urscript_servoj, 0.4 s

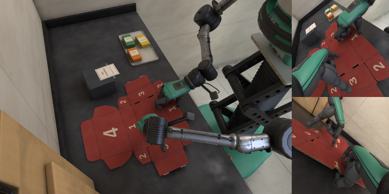R joints 44 15 -76 98 -14 -71 73, 485 91 27, 34 6 -94, 92 17 34, 28, tips 16 17 106, 16 76 107, 6 44 75, -10 40 66, -21 39 60. L joints 53 35 -42 68 82 -84 -60, 538 210 43, -15 7 -99, -19 98 10, 70, tips 15 12 123, 15 -103 125, 6 -43 74, -10 -40 66, -21 -39 60. Torso joints 247. Base. Camera 632 571 743, -9 -61 -79, -99 15 0
servoj([0.7627, 0.2585, -1.3298, 1.7159, -0.2520, -1.2386, 1.2764]) # right
rq_move(181) # right
set_thumb([0.016, 0.017, 0.106]) # right
set_index([0.016, 0.076, 0.107]) # right
set_middle([0.006, 0.044, 0.075]) # right
set_ring([-0.010, 0.040, 0.066]) # right
set_little([-0.021, 0.039, 0.060]) # right
servoj([0.9322, 0.6115, -0.7308, 1.1804, 1.4312, -1.4593, -1.0520]) # left
rq_move(68) # left
set_thumb([0.015, 0.012, 0.123]) # left
set_index([0.015, -0.103, 0.125]) # left
set_middle([0.006, -0.043, 0.074]) # left
set_ring([-0.010, -0.040, 0.066]) # left
set_little([-0.021, -0.039, 0.060]) # left
set_torso([0.247])
set_base([0.000, 0.000, 0.0000])

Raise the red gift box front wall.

servoj([0.7636, 0.2569, -1.3291, 1.7086, -0.2492, -1.2340, 1.2765]) # right
set_thumb([0.016, 0.018, 0.107]) # right
servoj([0.8852, 0.5903, -0.7374, 1.1282, 1.4179, -1.4057, -1.1102]) # left
rq_move(67) # left
set_index([0.015, -0.105, 0.124]) # left
set_middle([0.006, -0.044, 0.075]) # left
set_base([0.000, 0.000, -0.0001])
